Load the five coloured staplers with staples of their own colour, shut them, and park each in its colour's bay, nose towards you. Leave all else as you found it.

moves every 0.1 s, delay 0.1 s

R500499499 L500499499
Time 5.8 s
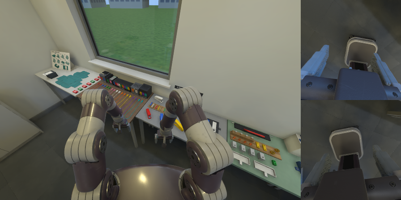C545 R523688326500600499600500503094e529562309 L445691350500600499600500502094e447571318

B503499497
B511497488
R501500500 B522494476
B533491465
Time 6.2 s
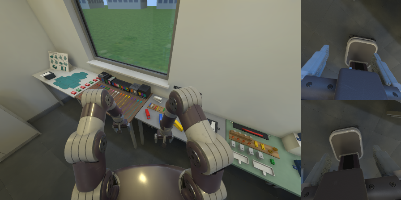C545 R524687327501600499600499503094e529562310 L445691351500600500600500503094e446571319

B542488455
B550485446
B556483438
B560481434
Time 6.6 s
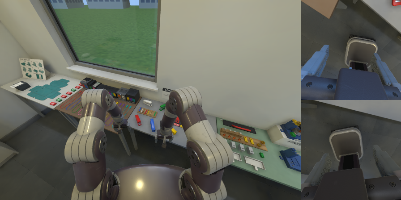C545 R524688327501600499600499503094e528562307 L445691350500600499600500502094e445571315

B561481432
B561481432
B559481435
B555482440
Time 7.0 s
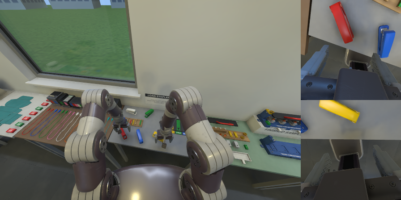C545 R523688326500600499600500503094e527562306 L445691350500600499600500502094e445571313

B549485446
B541488455
B531491465
B521494477
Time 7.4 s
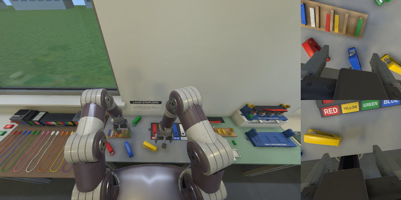C545 R523688325500600499600500503094e527562306 L444691349500600499600500502094e445571314

B510498489
hold
hold
hold
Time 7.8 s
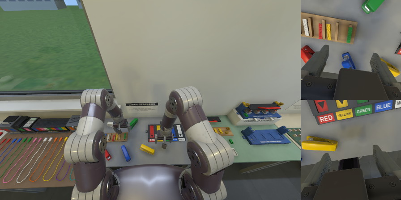C545 R523688325500600499600500503094e529562308 L444691349500600499600500503094e447571318

hold
hold
hold
hold
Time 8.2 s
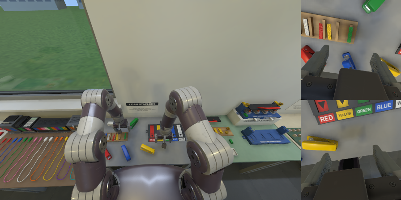C545 R523688326500600499600500503094e529562309 L444691350500600499600500503094e447571318

hold
R498500512507499502495 L512501492500494500460
R497502527513497504486 L526504485500487500460
R499503538519496505500 L540507478500477500476
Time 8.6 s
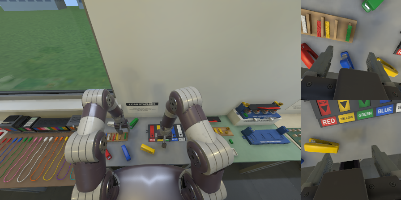C545 R523688330499600505600501504080e529563309 L448692348500600499600500508061e448571318

R504503545523496505490 L549509474500469500500
R511502548526498504500 L553509471500463499500
R517501548527499503492 L553510470500460499500
R523500545526501501500 L553510470500459499500
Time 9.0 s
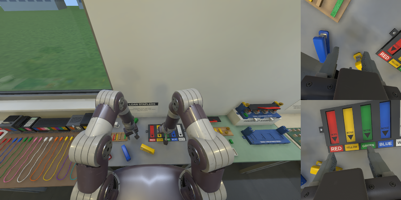C545 R525690348491593536599506510062e532567312 L467696338500600499586500552052e461571317

R528499540524503499494 L552510471500461499500
R533498535522504498500 L547508473500467499500
R533500526520502497500 L540507477500474499500
R516512499513488498500 L531505482500482499500
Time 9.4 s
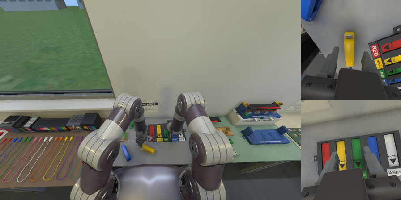C545 R536690365493577564600502508056e539575318 L487700327500600500549500587052e478574313

R495524471506472499500 L521503487500489499500
R483530455503460500500 L511501493500495500500
R480531451502454500500 L504500497
R480530451502451501500
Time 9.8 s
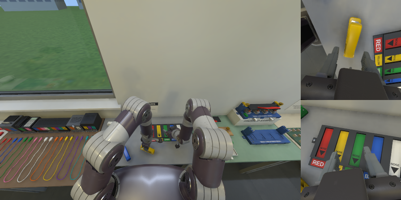C545 R534700353467571562588500548056e552587322 L495701322500600500536500593052e486575310

R481529450501450501500
R484529450500453501500
R486528452500458501500
R489522461500469501500
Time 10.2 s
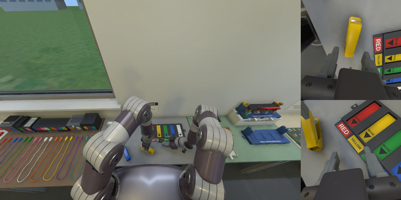C545 R527712333433569528539500592056e567601324 L495701322500600500536500593052e486575309

R492515472500480500500
R496508484500490500500
hold
hold
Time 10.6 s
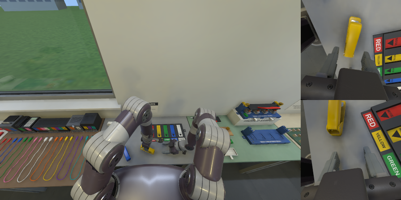C545 R524718324427568511514500599056e569609325 L495701322500600500536500593052e486575309

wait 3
R498499499 L498499499
hold
R498498499
hold
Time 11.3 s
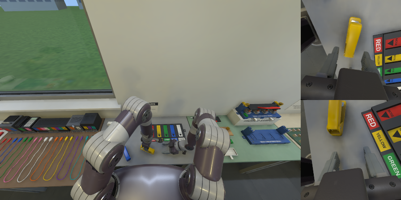C545 R524718324427568511514500599056e569609325 L495701322500600500536500593052e486575310

R499499499
hold
L493502501
L482506505
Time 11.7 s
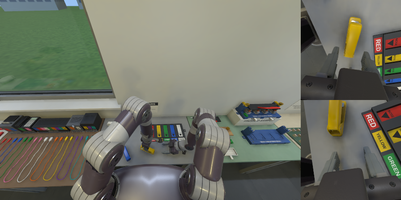C545 R524717324427568511514500599056e569609325 L494701322500600500536500593052e486575310

L475513508
L474521510
L480524508
L490523504
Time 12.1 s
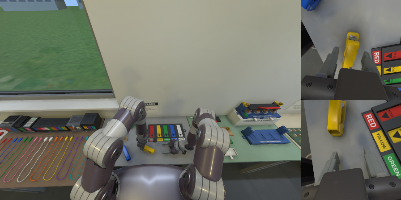C545 R524717324427568511515500599056e569609325 L485708326500600500536500593052e481580315

L497516501
hold
L500500499
hold
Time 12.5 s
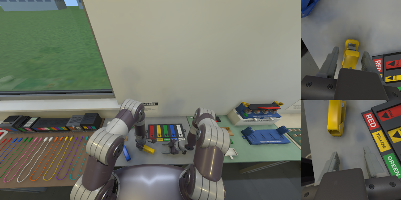C545 R524717323427568511515500599056e569609325 L484714326500600500536500593052e479587319

hold
hold
L500499499500500500460
L499499499500500500460
L499499499500500500460
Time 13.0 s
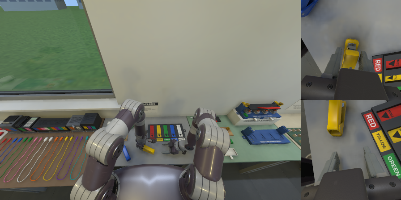C545 R524717323427568511514500599056e569609325 L484714327500600500536500593028e480587318

L499500499
L499496499
L499489499
L499482499
L500477499
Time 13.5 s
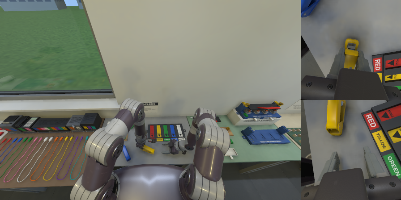C545 R524717323427568511514500599056e569609325 L484712326500600500536500593027e479585318

L500480498
L499489498
L499496499
hold
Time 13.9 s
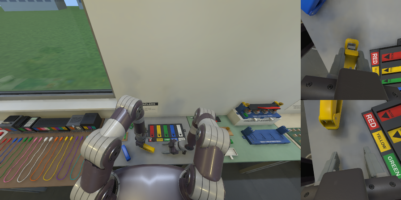C545 R524717324427568511514500599056e569609325 L484705326500600500536500593027e478578315

hold
L507500499501514500500
L514500498501530500500
L517499498500541500500
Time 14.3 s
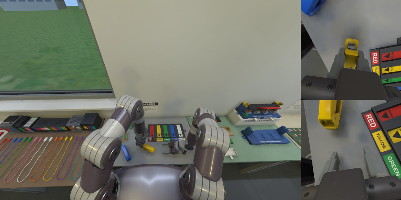C545 R524717323427568511514500599056e569609325 L485705326500600500543500591027e479578315

L517499498500545499500
L516500498500547499500
L515500499500548500500
L514499499500548500500
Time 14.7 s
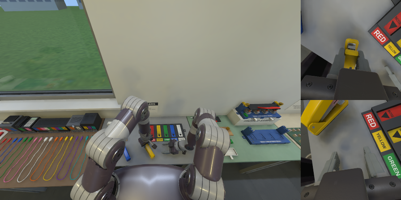C545 R524717323427568511514500599056e569609325 L492705326500600500588500548027e484579314

L514499498500547500500
L514499498500547499500
L513499499500547499500
L513499499500548500500
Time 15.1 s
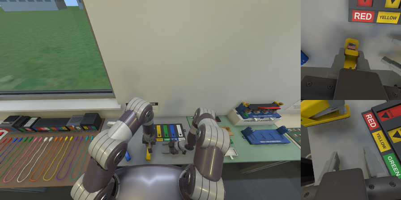C545 R524717324427568511514500599056e569609325 L498705326500600500598500481027e488579312

L514499499501548500500
L514500498500548500500
L515500498500547500500
L515502498500547500500
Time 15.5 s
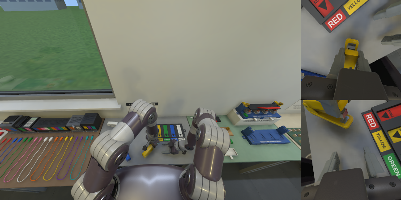C545 R524717324427568511514500599056e569609325 L504706326500600500563500422027e492581310

L515504499501547500500
L513509499500541500500
L510513499500532500500
L505516499500518500500
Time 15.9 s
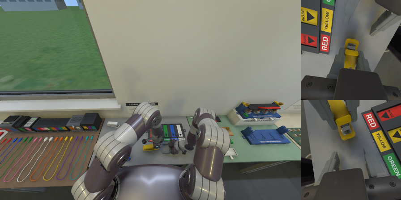C545 R524717324427568511514500599056e569609325 L511708326500600500502500400027e496584309

L501517499
L499511499
L499503499
hold
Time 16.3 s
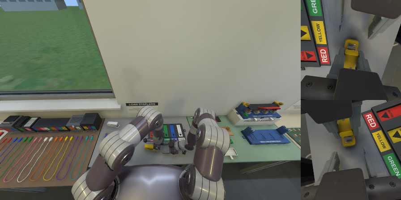C545 R524717324427568511514500599056e569609325 L512714326500600500486500401028e498590310

hold
R487503500500499500490
R475506501
R471506502
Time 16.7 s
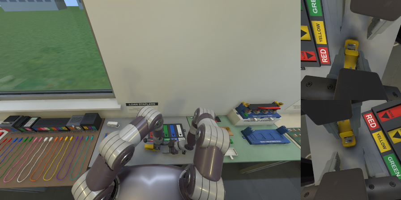C545 R522718324427568510514500599046e567609326 L512714326499600500487500401027e498590310

R475505501 L499500499500500499500
R484503501
R493502500
R497501500
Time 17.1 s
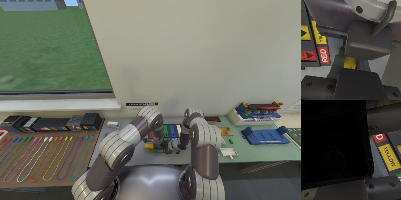C545 R513721324428568510514500599046e557612328 L512714326500600500487500401027e498590310

hold
hold
R499500500500500500460
R499500500500500500460
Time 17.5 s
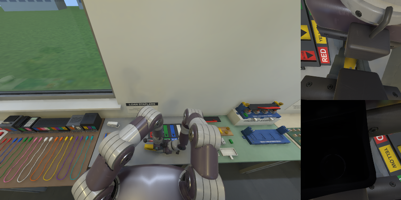C545 R512721325427568510514500599046e556613328 L512714326500600500487500401027e498590310

R499499499500500500460
hold
L500500498
hold
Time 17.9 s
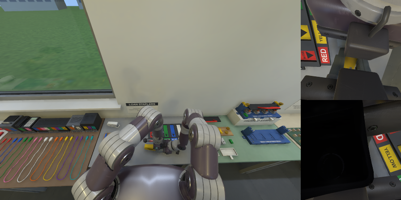C545 R512721325427568510514501599033e556613328 L512714326500600500487500401027e498590310

R499499499501499500500
hold
hold
L500496498499500497500
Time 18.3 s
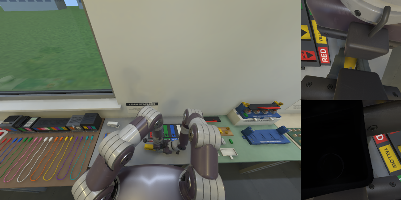C545 R512721325427568510514500599033e556613328 L512714326500600501487500401027e498590310

L499492499499500494500
R498500500 L497489500498501491500
L496486500498501490508
L493482500499500491500
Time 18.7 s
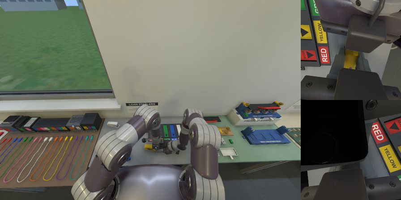C545 R512721324427568510514500599033e556613328 L511712325507600499487500401027e493588310

L490478500499500494500
L484476500
L478474502500500502500
R500500499 L469475503501500504500
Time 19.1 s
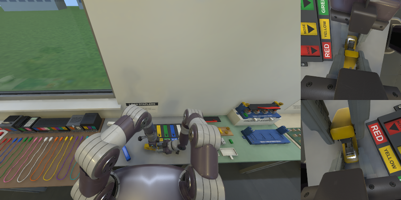C545 R512721325427567510514500599033e556613328 L508704326518598497487500401028e483582306

L461479504501500505500
L454487504501500506500
L451495505501500507500
L452505505501500507500
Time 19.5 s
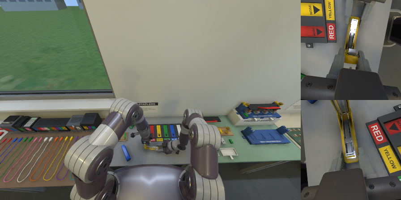C545 R512721325427567510514500599033e556613328 L494696328513599498487500401028e475574307

L454514505501500507500
R500500498500500499500 L459521504502501507500
L464527503502500507500
L472531502501500506500
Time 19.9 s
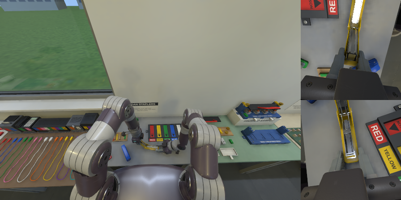C545 R512721325427568510514500599033e556613328 L476701331506600499486500401028e467576313

L480533501501500504500
L488532500
L493529498
L498524497
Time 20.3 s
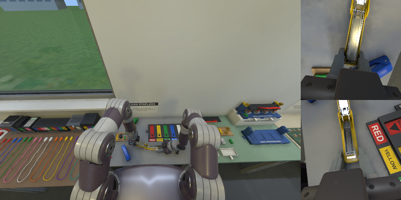C545 R512721325427568510514500599033e556613328 L468714332501600499485499401028e464588320

L500518497
L501510498
L500504498501499500519
hold
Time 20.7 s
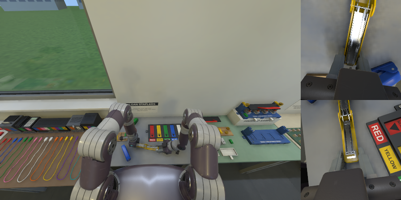C545 R512721325428568510514500599033e556613328 L467721332501600500485500401028e464595322

hold
hold
hold
L500499498
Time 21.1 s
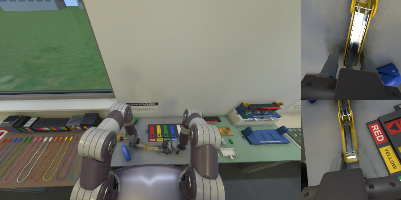C545 R512721324427568510514500599033e556613328 L467722332500600500486500401047e464595321

L499498499
L494492500
L488482500
L484469501
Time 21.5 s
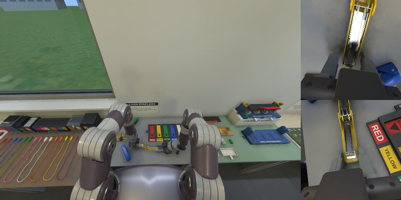C545 R512721324427568510514500599033e556613328 L466721332500600500486500401047e464594321

L480459502
L472456507500498501500
L462461512499495501520
L452475519499492500500
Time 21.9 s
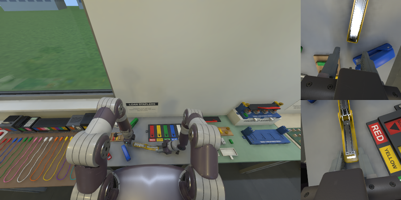C545 R512721325427568510514500599033e556613328 L458706334500600501487501401047e456580317

L447490525499491500500
L445500528500492501500
L447506527500492501500
L460518519500494501500
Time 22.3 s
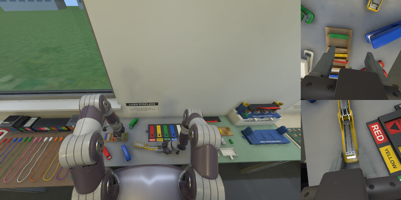C545 R512721324427568510514500599033e557613328 L438700344501600500498500400067e441577317

L476529511500496501500
L490530505
L497523502
L499513500
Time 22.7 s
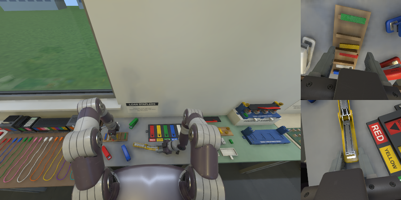C545 R512721324428568510514500599033e557613328 L426710349501600499505499400067e433588322

L500504499
hold
hold
hold
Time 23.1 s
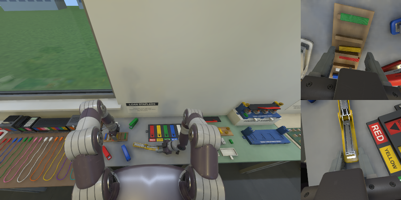C545 R512721324427568510514500599033e556613328 L426713350500600500504500400067e433591323

hold
R501500500
L501499499
hold
R501500499
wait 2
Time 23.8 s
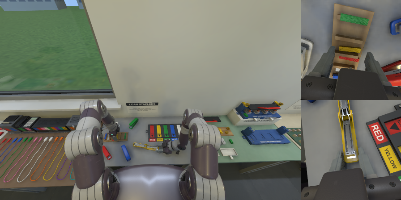C545 R513721325427568510514500599033e557613328 L426713350500600500504500400067e433591323

L501508500
L502517501
L502518500
L501513500
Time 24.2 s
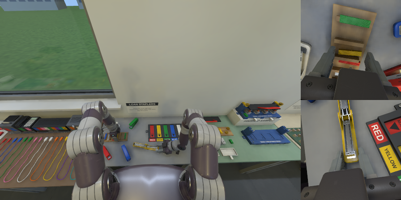C545 R513721325427568510514500599033e557613328 L427718350500600499505499400067e433595324

L500507499
L500503499
L500501499
L500500499501500500486
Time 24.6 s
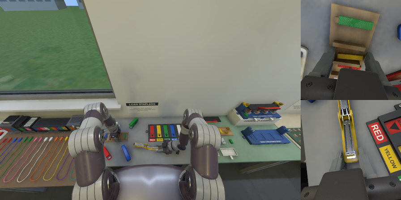C545 R513721325427568510514500599033e557613328 L426721350500600500504500400067e433598325

hold
L501499499500500500500
hold
L501498499500500500496
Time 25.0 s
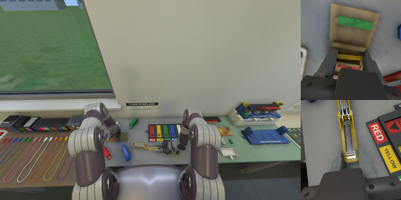C545 R513721325427568510514500599033e557613328 L427721350500600500504500400056e433598325

L501497499
L501495499
L502490499
L502483499
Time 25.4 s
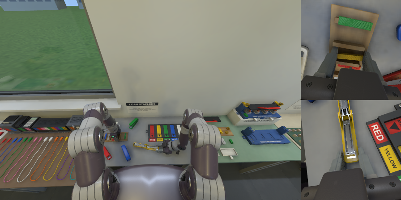C545 R513721324428568510514500599033e557613328 L427720350500600500505500400056e433598325

L505470498500498500500
L512460496499494500500
L532467491498487499500
L551481485497479499500
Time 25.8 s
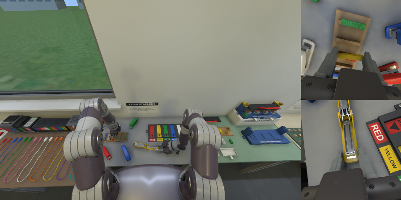C545 R513722325428568510514500599033e557613328 L430707349500600500511500401056e436587322

L562493481497473498500
L566497480497469498500
L566499480497466497500
L566499481497465496500
